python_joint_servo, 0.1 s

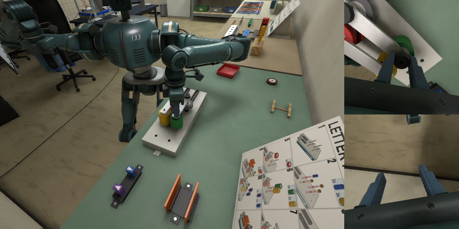R joints 117 68 -77 127 -57 112 -114, 289 -265 242, 0 1 -100, -1 100 1, 62. L joints 101 61 -87 113 -80 99 153, 409 263 135, 0 0 -100, 99 16 0, 26. Torso joints 286. Base. Camera 844 310 542, -71 -10 -70, -10 99 -5
right.servo_j([2.040, 1.192, -1.346, 2.218, -0.993, 1.961, -1.985])
right.gripper.move(0.062)
left.servo_j([1.758, 1.057, -1.526, 1.972, -1.401, 1.724, 2.663])
left.gripper.move(0.026)
torso.move(0.286)
base.move(0.000, 0.000, 0.000)

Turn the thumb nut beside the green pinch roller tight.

left.servo_j([1.729, 1.054, -1.491, 1.967, -1.411, 1.740, 2.149])
left.gripper.move(0.021)
